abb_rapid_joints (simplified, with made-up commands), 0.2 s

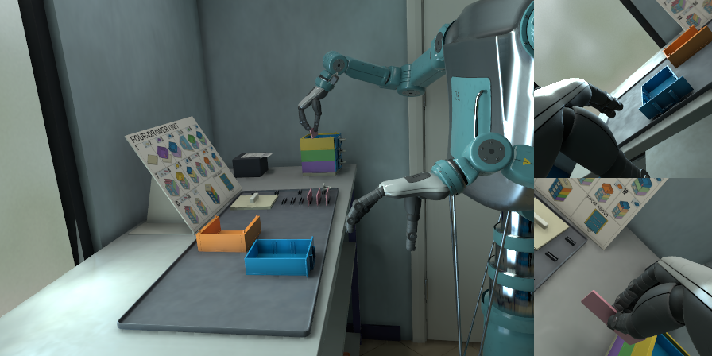R joints 12 69 7 111 58 -83 31, 445 -472 989, -11 3 -99, 96 -25 -11, 0, tips 15 42 125, 21 55 125, 5 54 125. L joints -22 20 -5 141 -7 -51 24, 388 243 883, 42 0 -91, -91 0 -42, 96, tips 15 12 123, 21 -106 124, 4 -106 125. Torso joints 316. Base. Camera 549 985 1184, 4 -97 -23, -100 -2 -9
T_ROB_R: MoveAbsJ [12.2,68.9,6.9,111.4,57.8,-82.9,31.2], v10, fine, tool0;
T_ROB_R: g_MoveTo 0.0;
T_ROB_R: Set_thumb [15.4,41.6,124.5];
T_ROB_R: Set_index [20.9,54.6,125.2];
T_ROB_R: Set_middle [4.8,54.3,125.5];
T_ROB_L: MoveAbsJ [-21.7,20.0,-4.9,140.9,-6.7,-50.7,24.1], v10, fine, tool0;
T_ROB_L: g_MoveTo 96.0;
T_ROB_L: Set_thumb [15.2,12.0,123.1];
T_ROB_L: Set_index [21.2,-105.7,124.2];
T_ROB_L: Set_middle [4.1,-106.2,125.3];
Set_torso [315.9];
Set_base [0.0,0.0,0.0];

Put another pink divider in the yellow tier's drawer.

T_ROB_R: MoveAbsJ [2.9,70.0,19.0,105.1,62.2,-82.1,22.1], v300, fine, tool0;
T_ROB_R: Set_thumb [17.2,58.2,118.1];
T_ROB_R: Set_index [20.0,45.3,121.5];
T_ROB_R: Set_middle [4.1,49.2,123.4];
T_ROB_L: MoveAbsJ [-21.7,19.9,-4.9,140.9,-6.8,-50.8,24.1], v10, fine, tool0;
Set_base [0.1,0.1,0.0];
